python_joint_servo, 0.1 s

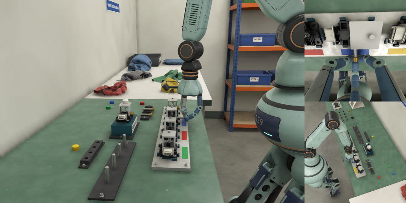R joints 22 29 134 21 10 93, 300 -129 33, 1 1 -100, -72 -70 -1, 6, tips 0 -14 147, 13 8 147, -3 2 142. Torso joints 278. Base. Camera 576 793 364, -14 -95 -27, -99 15 -2
arm.servo_j([0.380, 0.511, 2.340, 0.365, 0.167, 1.631])
arm.gripper.move(0.006)
arm.move_thumb(0.000, -0.014, 0.147)
arm.move_index(0.013, 0.008, 0.147)
arm.move_middle(-0.003, 0.002, 0.142)
torso.move(0.278)
base.move(0.000, 0.000, 0.000)

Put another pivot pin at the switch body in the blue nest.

arm.servo_j([0.379, 0.511, 2.331, 0.346, 0.175, 1.651])
arm.gripper.move(0.000)
arm.move_thumb(0.000, -0.003, 0.142)
arm.move_index(0.002, -0.006, 0.139)
arm.move_middle(-0.001, 0.001, 0.140)
